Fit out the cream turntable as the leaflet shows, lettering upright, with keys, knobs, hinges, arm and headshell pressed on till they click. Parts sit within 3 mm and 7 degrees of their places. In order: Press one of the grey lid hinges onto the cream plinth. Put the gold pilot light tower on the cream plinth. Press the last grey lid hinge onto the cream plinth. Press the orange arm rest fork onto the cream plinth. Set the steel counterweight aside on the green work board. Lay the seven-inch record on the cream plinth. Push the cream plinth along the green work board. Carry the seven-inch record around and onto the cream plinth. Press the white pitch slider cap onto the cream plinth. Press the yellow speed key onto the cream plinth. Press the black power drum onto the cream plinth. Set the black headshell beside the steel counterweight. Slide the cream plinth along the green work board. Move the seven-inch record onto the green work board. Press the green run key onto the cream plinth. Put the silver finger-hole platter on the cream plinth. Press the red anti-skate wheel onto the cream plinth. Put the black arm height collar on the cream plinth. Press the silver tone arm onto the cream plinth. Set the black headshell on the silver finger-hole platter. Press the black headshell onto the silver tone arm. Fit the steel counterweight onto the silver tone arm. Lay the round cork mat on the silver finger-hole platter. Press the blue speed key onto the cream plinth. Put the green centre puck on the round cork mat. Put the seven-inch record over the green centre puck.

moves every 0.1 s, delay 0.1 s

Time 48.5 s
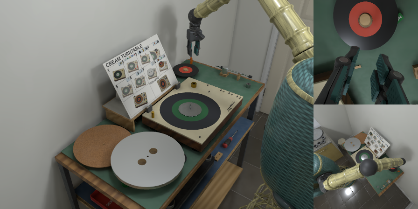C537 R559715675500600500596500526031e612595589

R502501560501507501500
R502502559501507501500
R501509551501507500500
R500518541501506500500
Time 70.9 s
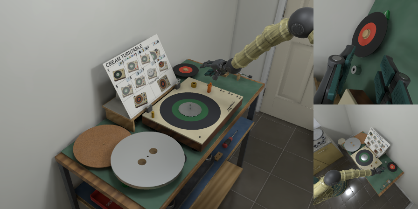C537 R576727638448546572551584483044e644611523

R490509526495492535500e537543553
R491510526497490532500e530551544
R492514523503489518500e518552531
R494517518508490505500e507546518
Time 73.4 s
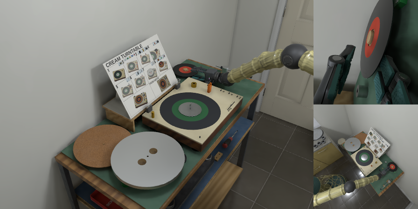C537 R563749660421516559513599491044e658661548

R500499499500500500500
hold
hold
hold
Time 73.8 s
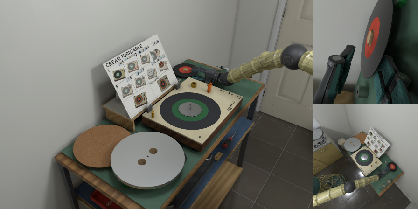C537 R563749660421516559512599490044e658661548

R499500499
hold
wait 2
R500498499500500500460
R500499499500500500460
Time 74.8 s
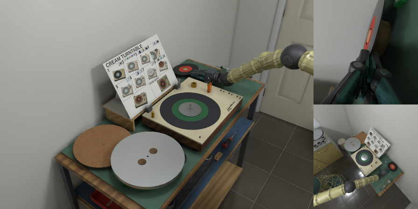C537 R563749660421516559512599490001e658662548

R500495499
R500485499
R500471499
R500458499e501462498
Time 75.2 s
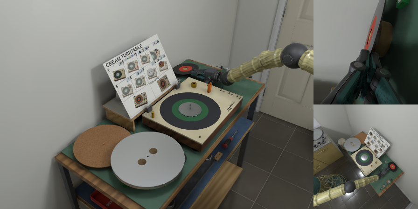C537 R563746660421516559512599490001e658659549

R500449499e501456497
R500444498e505451496
R502445491e505448494
R505455475
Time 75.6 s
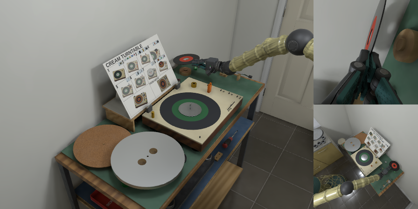C537 R563726660421516559512599490000e660640547

R508468459
R510484448501500501500
R512495444
R512500444e495467480
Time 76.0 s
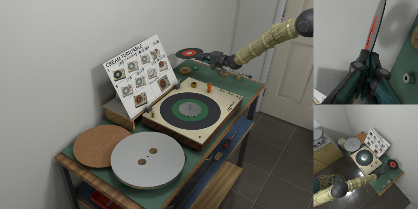C537 R566712645421515559512599490001e661617541

R512500444500499501500e494470479
R512500442e494473479
R513500441e495476480
R512500442500500501500e495478480
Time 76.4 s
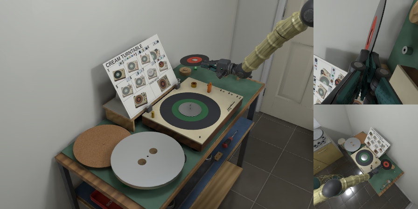C537 R572712620420514559510599490001e659603532

R512500443e494481480
R512501443e493482480
R512501443e493484480
R512500442501500501500e492486480
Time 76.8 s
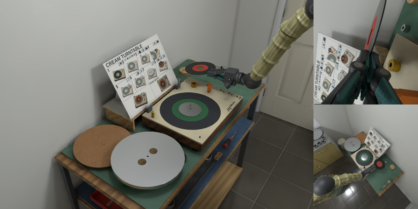C537 R577711596421514559510599490001e657594523

R513500442e492488480
R512500442e491490480
R512500442500499501500e490492480
R512501443e489494480
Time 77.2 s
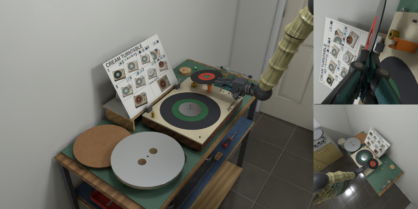C537 R583711571421513560509599491001e654587514

R512500443500500501500e489495480
R512500442500500502500e488497480
R512501442e487499480
R512502444e486501480
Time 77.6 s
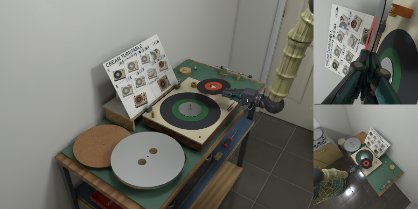C537 R588710547420511559507599490001e649584505

R511505449e484505482
R508511461501500501500
R505518474
R502522486
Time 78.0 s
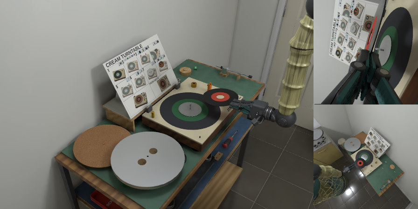C537 R593713524420510560506599491001e641588498

R501523494
R500523498
R500523499e487524504
R500522500e488523503
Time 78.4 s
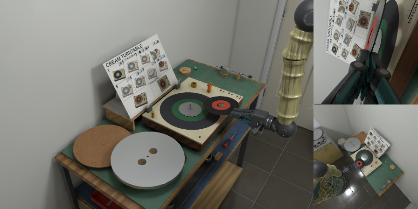C537 R593722522420510559506599491001e636596500

R500518499e491518503
R500509500e496509503
Re499502501
hold
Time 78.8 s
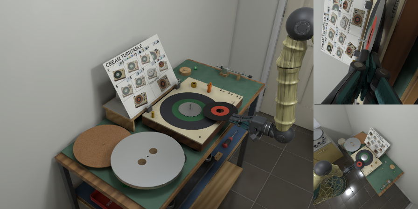C537 R593730522420510559506599491001e633604502

hold
hold
R500508500
R500515500
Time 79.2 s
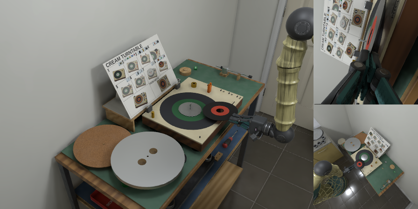C537 R593730522420510559506599491001e633604501

R500512500
hold
hold
hold
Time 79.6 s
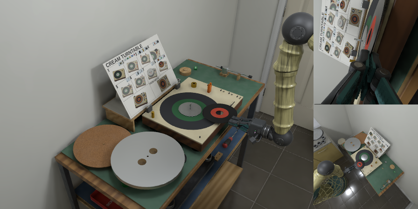C537 R593734522420510559506599492001e631609503

R500500499500500500540
hold
hold
R500499500
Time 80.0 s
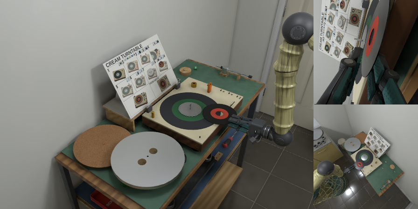C537 R593734522420510559506599491034e631609503

hold
hold
R502500498
R506500495
R510500492
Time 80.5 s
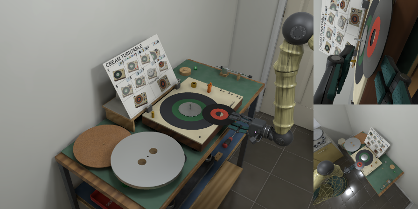C537 R594734522420510559506599491046e631608503

R513500491e497501497
R511492492e500492495
R505477496500500500500e509476494
R490470499498502499500e516463493
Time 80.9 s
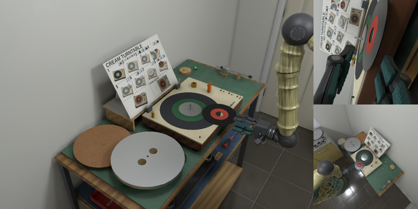C537 R598732518420510559506599491046e631608502

R470472500494506498500e520461492
R452481499491509498500e517468493
R442492499490511497500e510481494
R439498500489511496461e504491495
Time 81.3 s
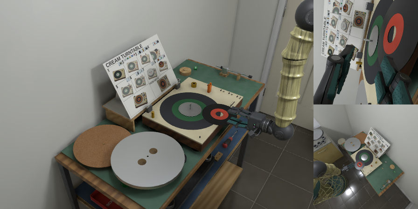C537 R587721518425516565507598483046e638593499

R439499499488510496500e500496495
R439499499488510496500
R439500499489510496500
R438500499489509496500
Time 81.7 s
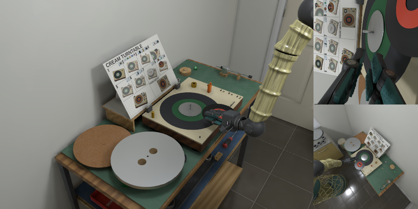C537 R561721519438531572507594466003e638591496

R438500499488508496500
R438499499487507496500
R439500499487507496500
R438500499487507497500
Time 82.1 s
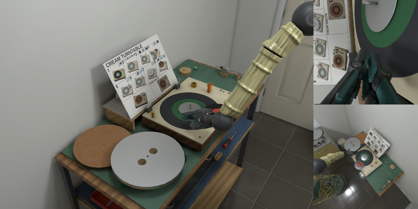C537 R534721519450547573507586449004e633597495

R438500498486507497500
R442502499486506497500
R449507500486506497500
R461514500489505498500
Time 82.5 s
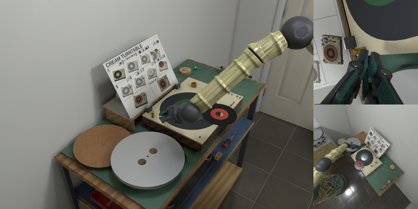C537 R508721518461564567504573432004e625611495

R476521500
R489526500
R498528500
R501528501
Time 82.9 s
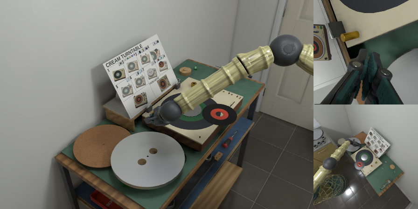C537 R496729518466571561502566425004e619627494

R501526500
R500518500
R500509499
hold
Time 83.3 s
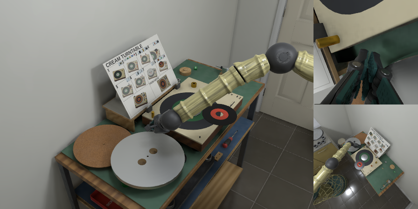C537 R496739519465571562502566425004e617634494

hold
hold
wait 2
R501500501
hold
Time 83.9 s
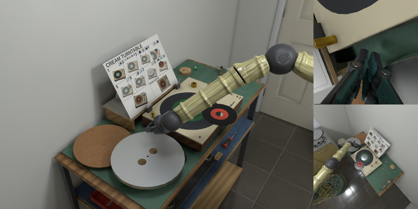C537 R496740519465571562502566425004e617634494

hold
hold
R503499503
R507499507
R508499509
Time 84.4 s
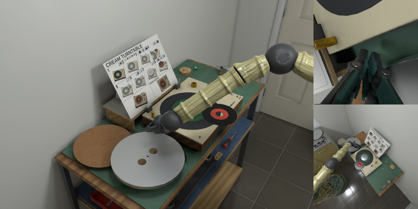C537 R496740519465571562502567425004e617634494

R508500508
R509500509500501499500
R511501510
R514502512
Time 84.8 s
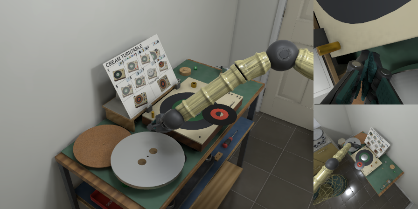C537 R498739521464570561503566425003e619632497

R517502515
R520502518
R522503520
R520503521
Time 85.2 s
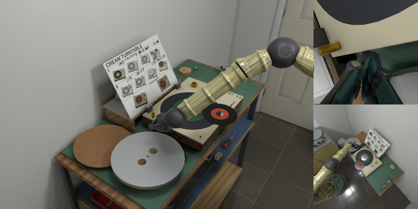C537 R499739522462571560504566425003e620629499

R517503519
R515503517
R514503516e503497503
R512503514
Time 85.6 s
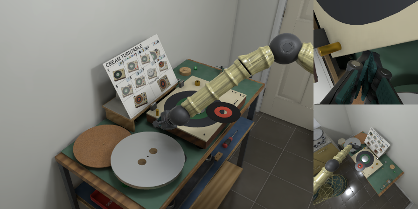C537 R504739525463571560503566425003e623627502

hold
hold
R512503513
R515503516
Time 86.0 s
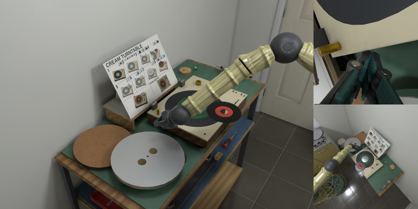C537 R504739526463571560503566425003e623626502

R517503518
R519503521
R521503523
R519503522
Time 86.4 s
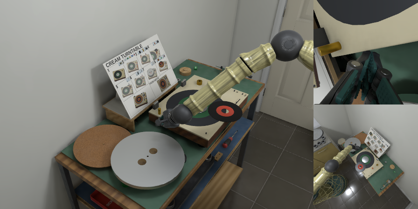C537 R507739528463571560503566425003e624625503

R516503519
R515503517
R515503517
R516503517
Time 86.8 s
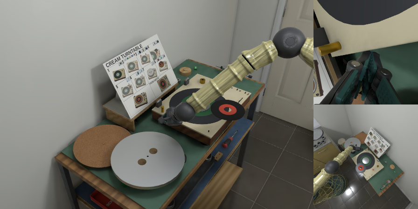C537 R510739532463571560503566425003e626624506

R517503519
R519503521
R518503520
R514503516
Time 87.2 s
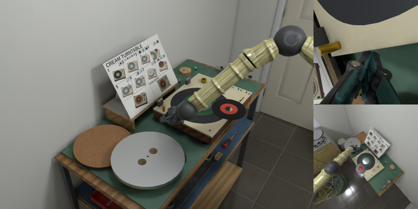C537 R512739534463571560503566425003e628622507

R509503511
hold
R507503509
R504503504
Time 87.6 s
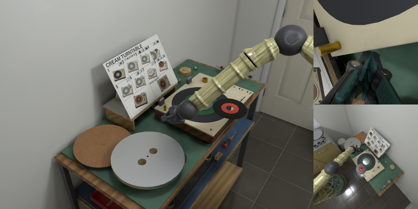C537 R513739535463571561503566425003e628622508

R500503497
R501503491502502499500
R503502485503501501500
R511501479505501503500
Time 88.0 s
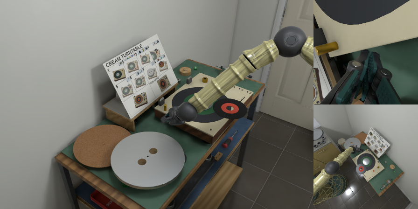C537 R514740533465570563502567426004e627623506

R521501477507501503500
R526501478508502504500
R525502484507502504500
R518502493504501502500
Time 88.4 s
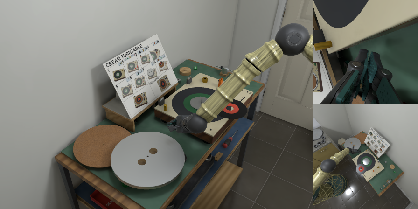C537 R522740523462561570497574433004e625618500

R513501504502501500500
R509500510
R507500509
R508501510
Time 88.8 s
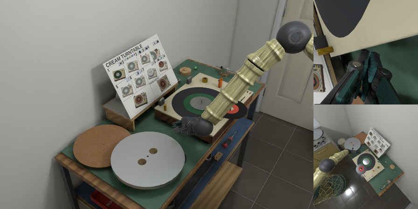C537 R526740523461558571496576435003e626615498

R510502511
R512503514
R515503516
R517503519
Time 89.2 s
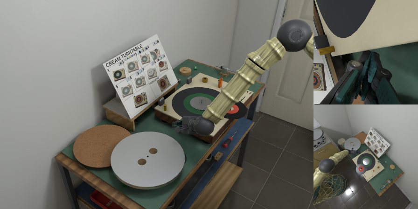C537 R527740524459558570496576435003e627614500

R518503522e504498506
R515503522
R513504520
R512504519
